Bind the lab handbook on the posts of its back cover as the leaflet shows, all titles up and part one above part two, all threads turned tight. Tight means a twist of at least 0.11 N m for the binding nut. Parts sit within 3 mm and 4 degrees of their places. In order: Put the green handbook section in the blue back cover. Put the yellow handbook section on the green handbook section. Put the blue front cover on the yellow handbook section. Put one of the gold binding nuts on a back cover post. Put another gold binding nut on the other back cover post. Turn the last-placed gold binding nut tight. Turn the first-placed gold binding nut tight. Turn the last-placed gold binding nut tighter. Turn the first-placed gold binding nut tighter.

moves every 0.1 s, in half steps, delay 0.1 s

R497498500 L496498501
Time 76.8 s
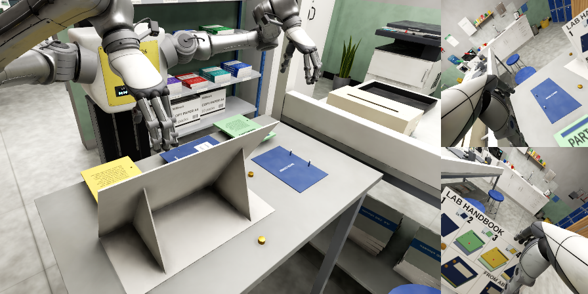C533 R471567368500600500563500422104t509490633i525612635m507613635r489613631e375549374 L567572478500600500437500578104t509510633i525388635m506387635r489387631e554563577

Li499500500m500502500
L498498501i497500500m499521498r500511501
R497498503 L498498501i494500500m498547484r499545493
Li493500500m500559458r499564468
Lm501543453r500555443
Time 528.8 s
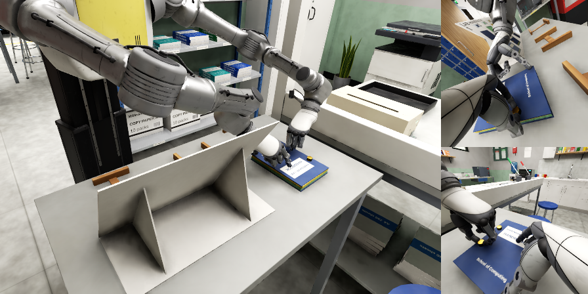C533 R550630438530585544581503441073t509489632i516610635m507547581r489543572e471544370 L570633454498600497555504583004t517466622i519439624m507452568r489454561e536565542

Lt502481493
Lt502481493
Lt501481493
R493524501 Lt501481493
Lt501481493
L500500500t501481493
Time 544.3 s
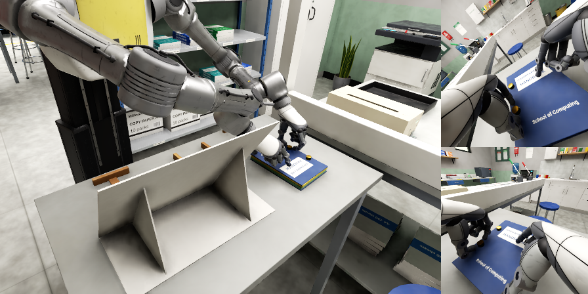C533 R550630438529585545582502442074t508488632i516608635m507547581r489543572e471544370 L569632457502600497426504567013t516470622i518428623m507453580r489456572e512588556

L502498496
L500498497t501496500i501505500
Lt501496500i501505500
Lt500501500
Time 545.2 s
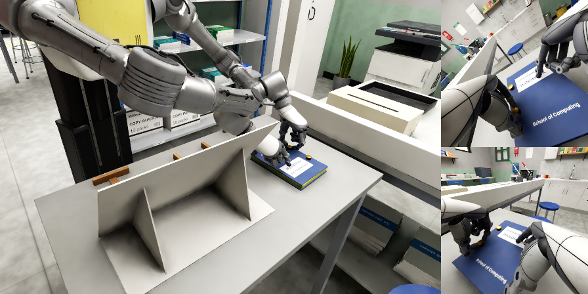C533 R550630438529585545582502442074t508488632i516608635m507547581r489543572e471544370 L569632457502600497426504567005t517466622i519436623m507453580r489456571e512588555

Lt501491498i501506498m500500496r500500497
Lt500496499i500503499m500500497r500500497
L500502500500502500500t500496499i500502499m500500497
L500502500500510500500t500496499m500500499r500499499
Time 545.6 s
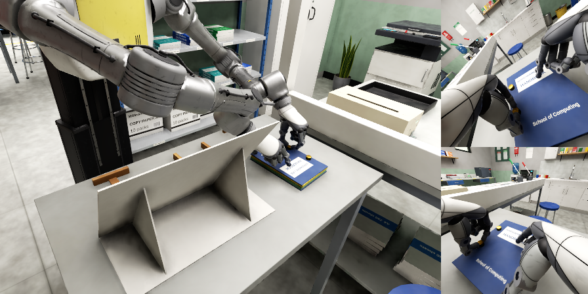C533 R550630438529585545582502442074t508488632i516608635m507547581r489543572e471544370 L569632457502600497426504567003t517465622i519437623m507453575r489456567e512588555

L500502500502516499500t500496499m500500501
L502502499502520499500t500496499r500500501
L502502499500522500500t500496499m500500502
L500502500500522500500t500496499
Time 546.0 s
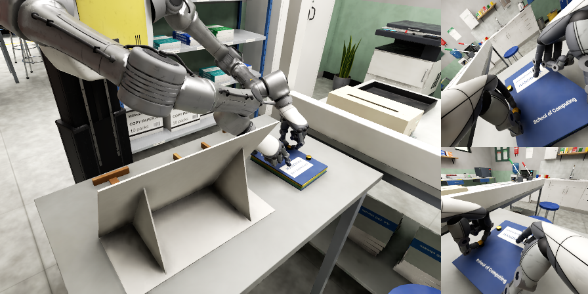C533 R550630438529585545582502442074t509488632i516608635m507547581r489543572e471544370 L569632457503600497432504573003t517465622i519437622m507453575r489455566e514585557

L500502500500522500500
L502502499500522500500
L502502499500520500500
L502502499500520500500
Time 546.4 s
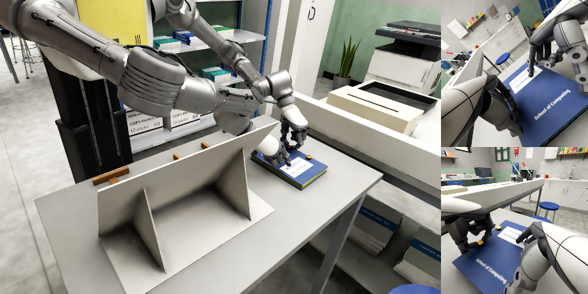C533 R550630438529585545582502442074t509488632i516608635m507547581r489543572e471544370 L569632457502600497446504584003t517465622i519437622m507453576r489456567e518578559

L500502500500522500500
L502502499500522500500
L502502499500520503500
hold
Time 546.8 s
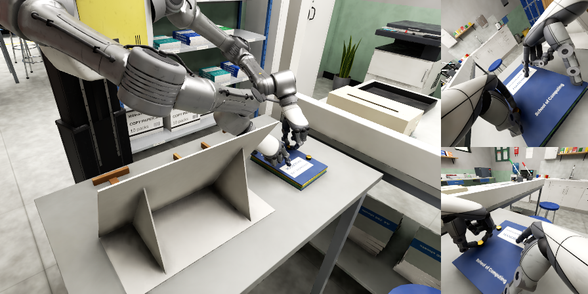C533 R550630438529585545582502442074t509488632i516608635m507547581r489543572e471544370 L569632457502600497457504590003t517465622i519437622m507453576r489456567e521574560

L499502498500506500500
L499502498t500496499i500502500
Lt500496499
Lt500496499
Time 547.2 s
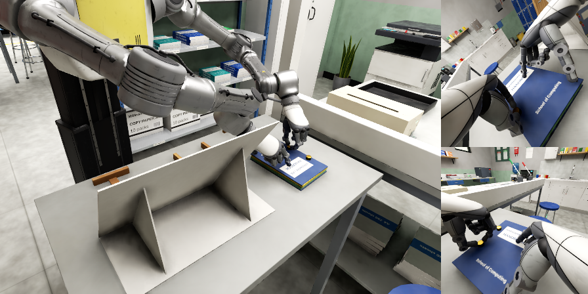C533 R550630438529585545582502442074t509488632i516608635m507547581r489543572e471544370 L569632457501600497463504593003t517465622i519437623m507453576r489456567e523572561

L499500498t500496499
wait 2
Lt500495499
Lt500495499
L499500498t500495499
Lt500495499
Lt500496498
Lt500496498
Lt500497499i500501500
Lt500499500
Lt500500501i500499500
Lt500501500
Lt500502500i500498500
hold
Lt499505500i499496500
Li499496500
